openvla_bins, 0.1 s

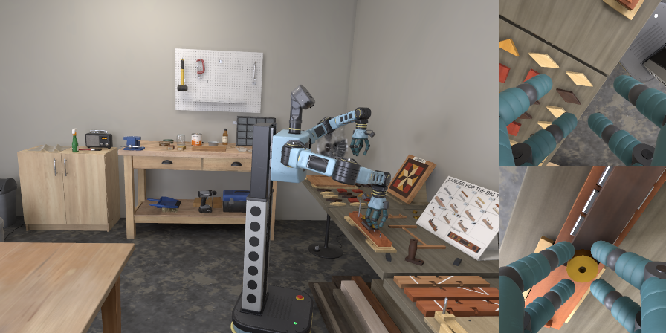R 589 269 1622, -4 98 21, 84 -8 54, 12, tips 19 -14 131, 19 14 131, -19 14 131, -19 -15 131. L 614 -77 1952, -4 98 21, -84 8 -54, 48, tips 19 32 131, 19 -32 131, -19 -13 131, -19 12 131. Base. Camera 660, 4 -98 -21

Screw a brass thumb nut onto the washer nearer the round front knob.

128 129 128 127 140 131 15 128 132 128 128 124 128 128 124 128 128 132 128 128 128 128 128 128 128 110 128 128 128 128 128 128 128 128 128 128 128 128 128 128 128
